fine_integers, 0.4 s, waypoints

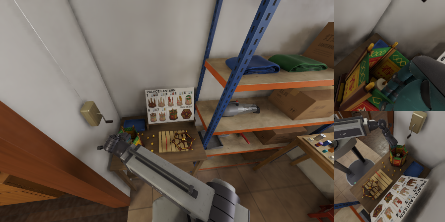R 442 427 187, 0 0 -100, 100 4 0, 1, tips 15 37 122, 23 53 120, 7 53 123, -8 29 69, -17 31 61. Base. Camera 35 167 880, 71 -5 -70, -7 -100 0
44175,42653,18671,-21717,-22668,-38,86,1513,3720,12155,2321,5343,12043,676,5268,12297,-801,2893,6947,-1700,3077,6142,0,0,0

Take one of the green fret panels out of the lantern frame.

44441,42213,24347,-22020,-22383,-40,0,1605,4196,12045,2333,5204,12064,631,4920,12144,-823,2899,6884,-1637,3096,6196,3,-9,0
